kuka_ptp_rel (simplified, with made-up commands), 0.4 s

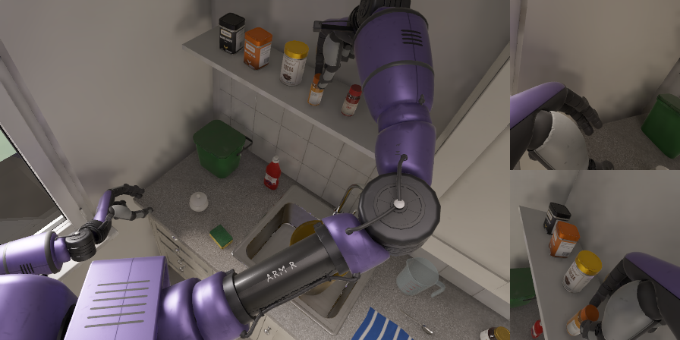R joints -18 116 29 70 115 -67 -2, 742 -854 1676, 3 4 -100, 100 -7 2, 15, tips 27 53 217, 28 111 219, 12 78 110, -17 75 98, -38 73 89. L joints 37 9 -81 90 -24 -61 146, 725 -204 1042, 41 -73 -55, -87 -49 0, 72, tips 26 -32 217, 42 -131 220, 11 -131 219, -18 -70 116, -37 -68 104. Torso joints 789. Camera -101 -496 2292, 61 -14 -78, -11 -99 8

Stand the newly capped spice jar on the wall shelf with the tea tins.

R: PTP_REL {A1 0.06, A2 0.34, A3 0.18, A4 -0.35, A5 0.23, A6 -0.37, A7 -0.06}
R: GRIP(2.4)
R: SET_thumb({thumb_x -4.2, thumb_y -32.9, thumb_z 11.1})
R: SET_index({index_x -5.0, index_y 32.8, index_z 12.0})
L: PTP_REL {A1 -0.01, A2 0.02, A3 0.00, A4 0.05, A5 -0.01, A6 -0.03, A7 0.00}
L: GRIP(72.7)
